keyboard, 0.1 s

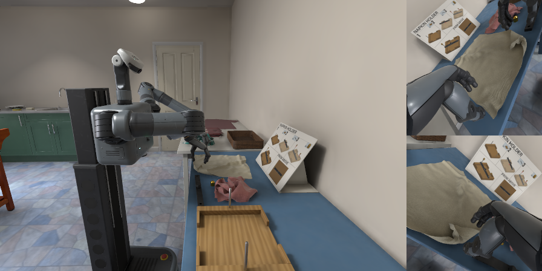R -25 420 1076, -6 100 0, 100 6 0, 50, tips 17 14 123, 27 80 125, 6 80 125, -16 80 121. L -26 421 1351, -6 100 -1, -87 -5 49, 50, tips 17 -14 123, 27 -80 125, 6 -80 125, -16 -80 121. Base. Camera 502, 0 25 97, 100 0 0

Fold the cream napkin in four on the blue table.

R> d11 s2 q2 L> d10 q4
